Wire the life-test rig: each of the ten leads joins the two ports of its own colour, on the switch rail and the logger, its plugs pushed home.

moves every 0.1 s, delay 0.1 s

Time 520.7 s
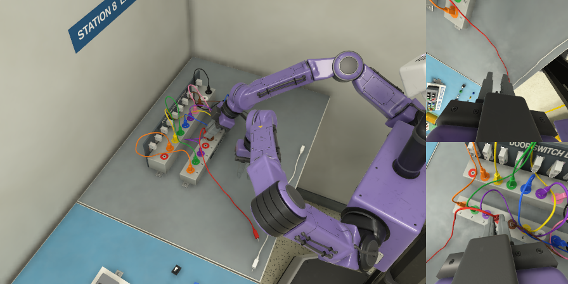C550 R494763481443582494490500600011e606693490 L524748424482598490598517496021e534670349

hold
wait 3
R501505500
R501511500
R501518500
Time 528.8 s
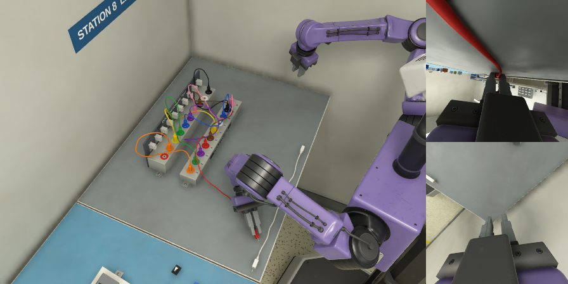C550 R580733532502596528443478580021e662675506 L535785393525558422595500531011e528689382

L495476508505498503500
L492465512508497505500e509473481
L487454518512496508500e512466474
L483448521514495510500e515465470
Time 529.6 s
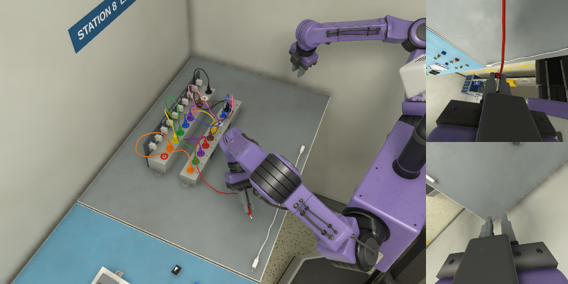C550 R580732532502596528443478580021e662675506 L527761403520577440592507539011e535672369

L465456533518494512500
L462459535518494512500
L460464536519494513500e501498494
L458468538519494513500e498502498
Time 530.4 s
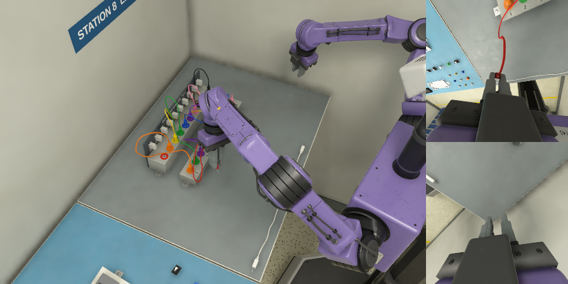C550 R580732532502596528443478579021e662675506 L499734429499599483581511558011e538668365

L452494540519494514500e490512511
L452500539519494514500
L452505539519494513500
L452512538519494513500
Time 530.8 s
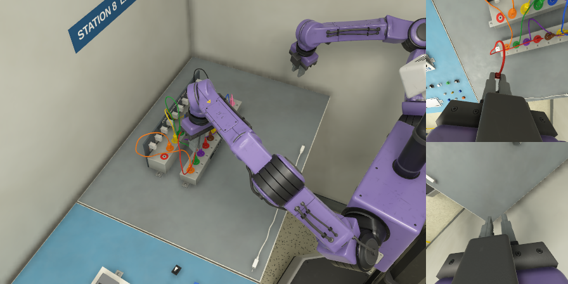C550 R580732532502596528443478579021e662675506 L482731442484599504575510566011e534673369

L454520536519494513500
L457527534519494514500
L461536530518494513500e488519507
L467543526517494512500
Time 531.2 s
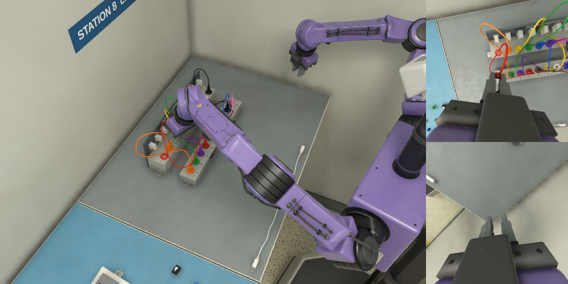C550 R580732532502596528443478579021e662675506 L469736453470593521569506572011e532677372

L474548520515495510500
L482547514511497508500
L490538508507499505500
L496527505504499503500
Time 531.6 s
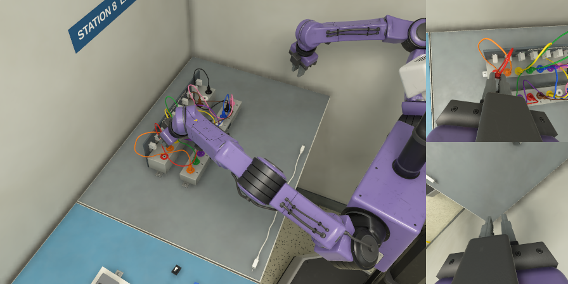C550 R580732532502596528443478580021e662675506 L458751461458584534564501577011e528683375

L499516502
hold
hold
hold
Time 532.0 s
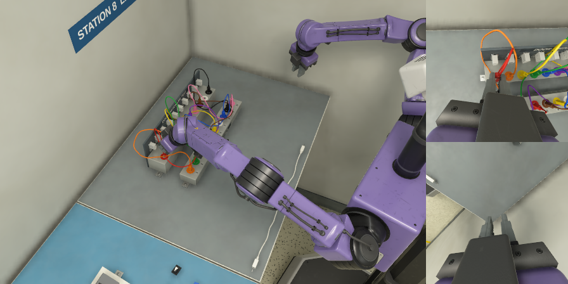C550 R580732532502596528443478580021e662675506 L457758462455581537563500577011e528685377

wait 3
L500505501
L499510501500501499500
L499515501
L499517501
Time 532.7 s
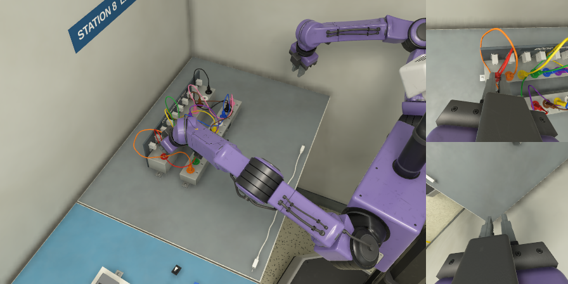C550 R580732532502596528443478580021e662675506 L457759462455582537564500577011e528686378

L500515501
L500512500
L501507496
L502504491
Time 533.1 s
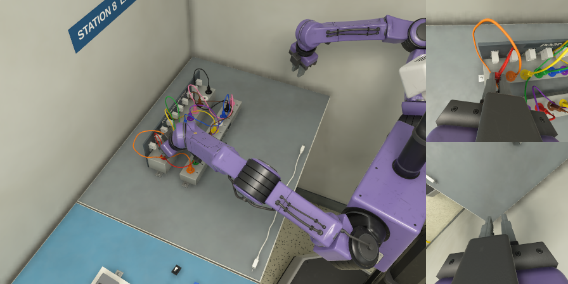C550 R580732532502596528443478580021e662675506 L457765462456582537564499577011e527689379

L503502487
L503502488
L501500499
L500499509
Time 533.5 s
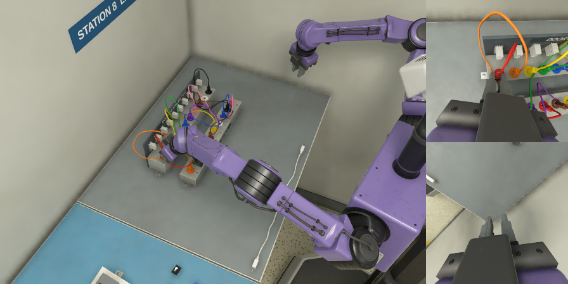C550 R580732532502596528443478580021e662675506 L458766459456582537564499577011e527687377

L499499512
hold
hold
hold
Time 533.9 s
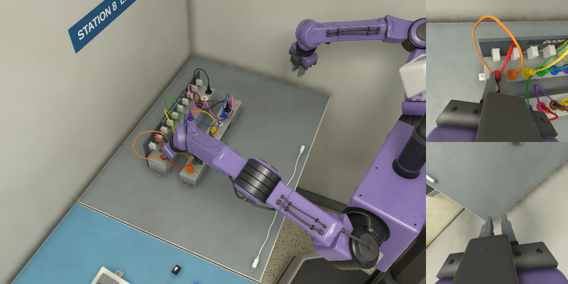C550 R580733533502596528443478580021e662675506 L457766462456582537564500577011e527688379

hold
L500503501
L500507501e498504501
L500513501e498506503
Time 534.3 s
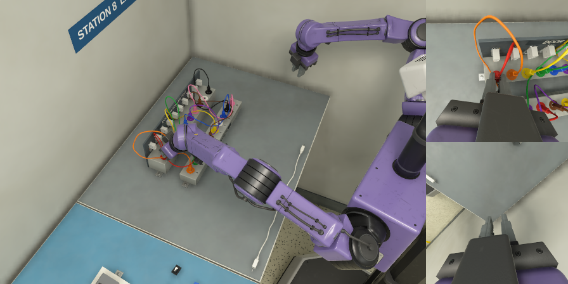C550 R580732532502596528443478580021e662675506 L457765462456582537564499577011e527688379

L500516500500499501500e498507503
L501519499e498508505
L500520500e498508505
L500519500e498508504
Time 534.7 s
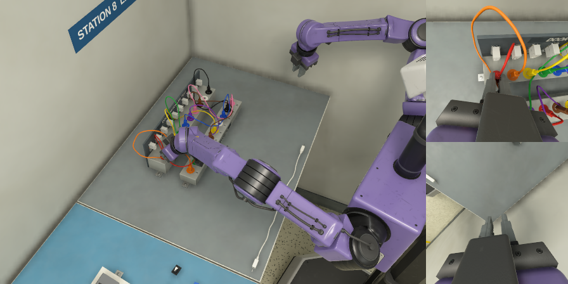C550 R581732532502596528443478579021e662675506 L457768462454581538563500577011e526690379

R497501501 Le497508503
L500513500
L500509500
L500505500
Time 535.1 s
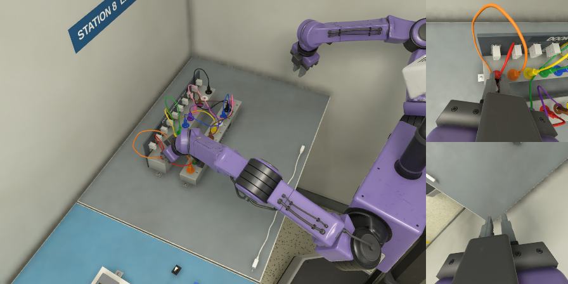C550 R581732532501596528443478579021e662675506 L457769462453580538563500577011e527689380

L500502500
L500501500
hold
hold
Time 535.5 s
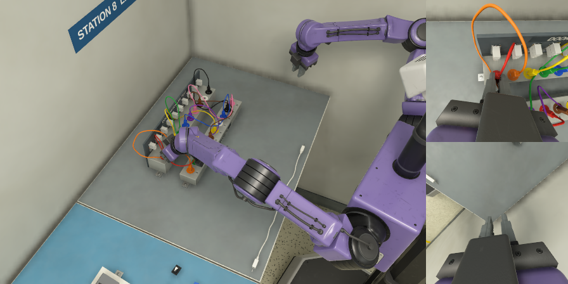C550 R580732532502596528443478580021e662675506 L457769462455581537563500577011e526690379

L500505500
L500509500
L500515500
L500520500
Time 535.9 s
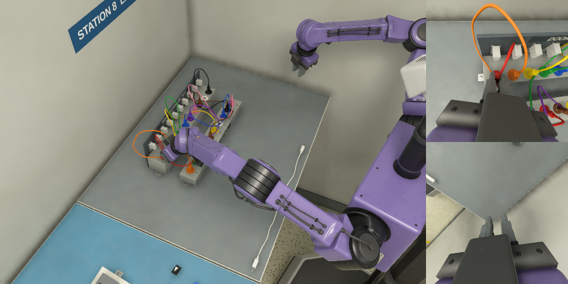C550 R581732532502596528443478579021e662675506 L457769462454581537563500577011e526690380

L500521500
L500520500
L500515500497501496500
L500510500
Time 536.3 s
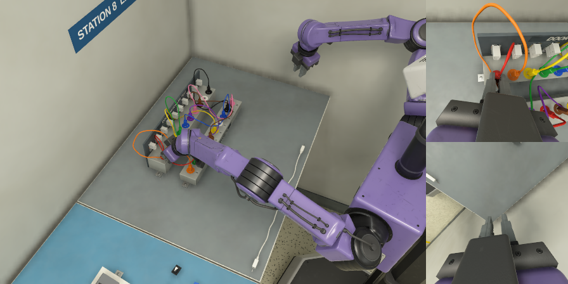C550 R581732532501596528443478579021e662675506 L457769462453579538563500577011e527690380

L500505500
L500501500
hold
hold
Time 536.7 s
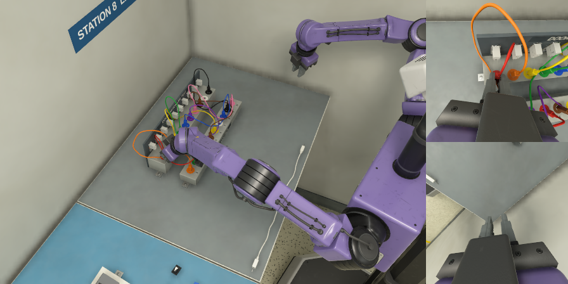C550 R580732532502596528443478580021e662675506 L457769462456582537564500577011e526690379

hold
L500496500
L500491500
L501486500
L501482500
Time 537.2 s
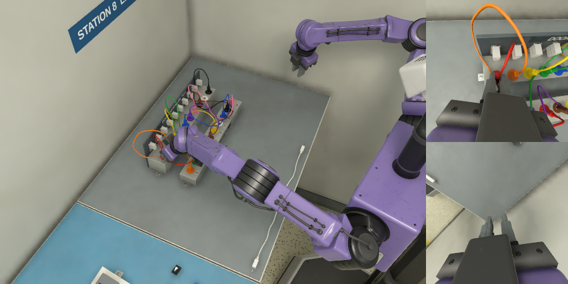C550 R580733532502596527443478580021e662675506 L457769462457582536564500577011e526690379

L501480500
L501486499
L500496499
hold
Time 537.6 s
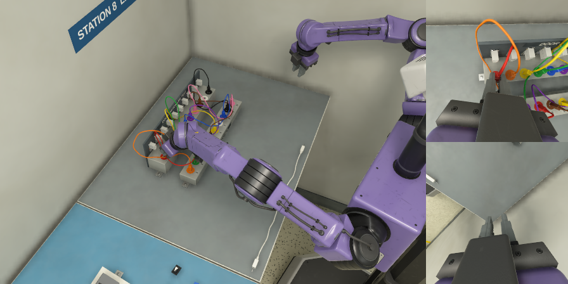C550 R581732532502596528443478579021e662675506 L458763462456582537564500577011e527688378

hold
hold
hold
hold
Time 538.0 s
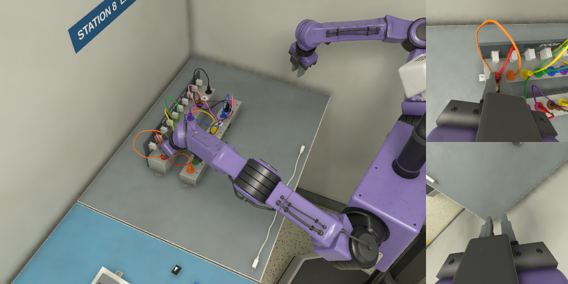C550 R580732532502596528443478580021e662675506 L457763462456582537564500577011e527687378

hold
hold
L498506500
L497510499
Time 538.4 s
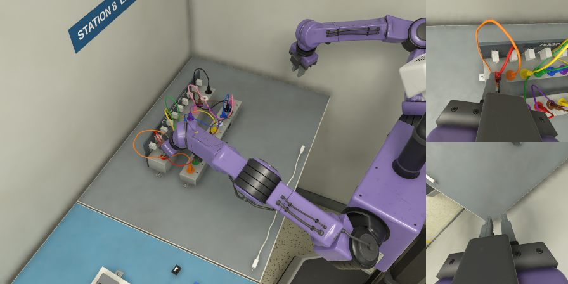C550 R580732532502596528443478580021e662675506 L457763462456582537564500577011e527687378

L501510497
L506506495
L512501493
L514500491
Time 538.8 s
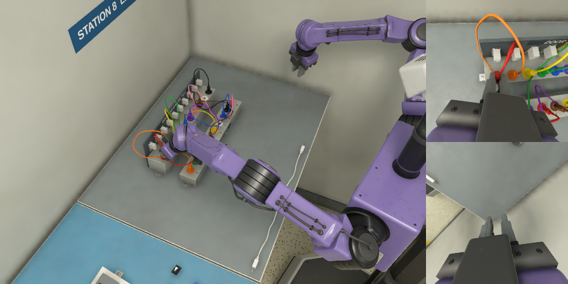C550 R580732532502596528443478580021e662675506 L457766461456582537564500577011e527688378

L515500491
L513500492
L504500499
L493499505
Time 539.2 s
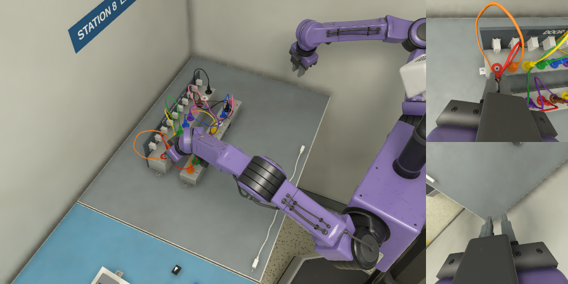C550 R580732532502596528443478580021e662675506 L462766458456582537564500577011e529683377

L485500511
L483500511
L488500508
hold
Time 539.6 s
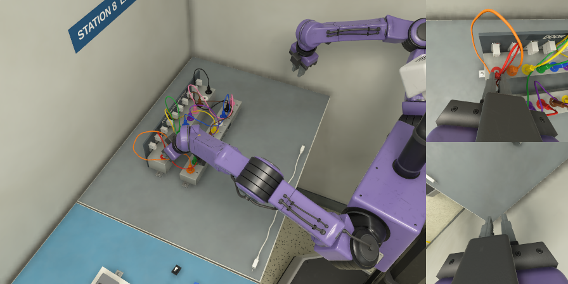C550 R580732532502596528443478579021e662675506 L458766461456582537564500577011e527688379

L499499501
hold
L500500500
hold
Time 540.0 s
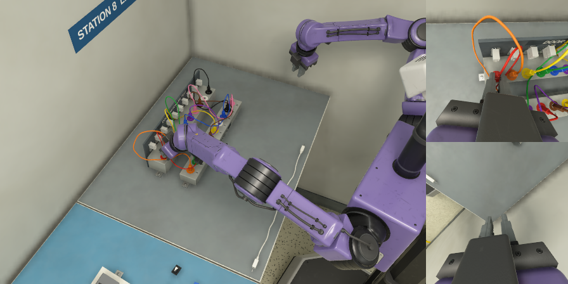C550 R580732532502596528443478580021e662675506 L457766462456582537564500577011e527688379

L504501498e500497497
L509500496e502493495
L513500493e504489494
L514500492e506487495
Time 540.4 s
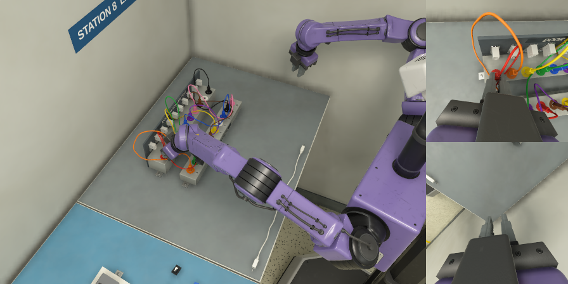C550 R580732532502596528443478580021e662675506 L459766461456582537564500577011e527687378

L513500492e506487495
L513500492e507487496
L513500493e507488496
L512500493e507489497
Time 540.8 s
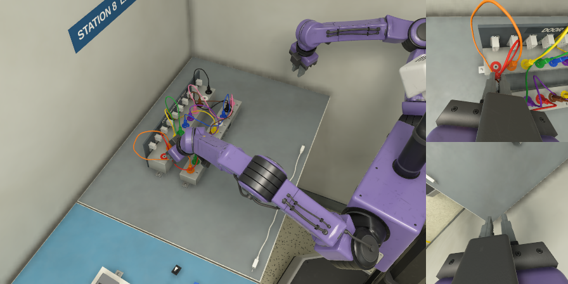C550 R580732532502596528443478580021e662675506 L463766459456582537564500577011e529683377

L503499498e501497499
L493499504e496506501
L485499508e491514503
L483501510e491517505
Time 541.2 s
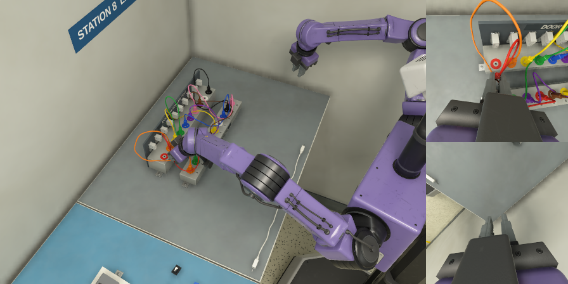C550 R580732532502596528443478579021e662675506 L464765458456582537564500577011e530681376

L482501510e492518506
L483500509e493517506
L488499506e495512504
Le498506502
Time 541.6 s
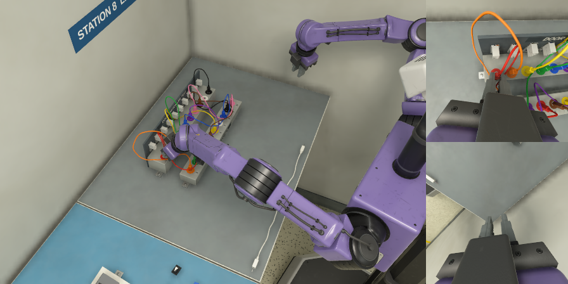C550 R580732532502596528443478580021e662675506 L458766462456582537564500577011e527687378

hold
hold
hold
L496499504
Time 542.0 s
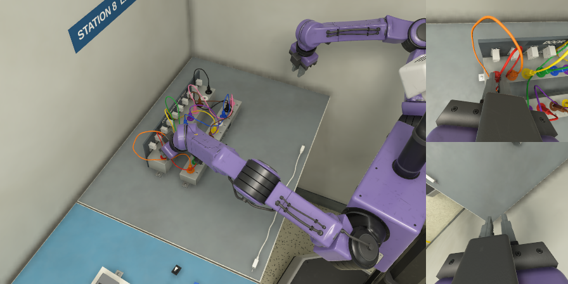C550 R580732532502596528443478580021e662675506 L457766462456582537564500577011e526689378

L492499506
L491500503
L494500496
L499500490
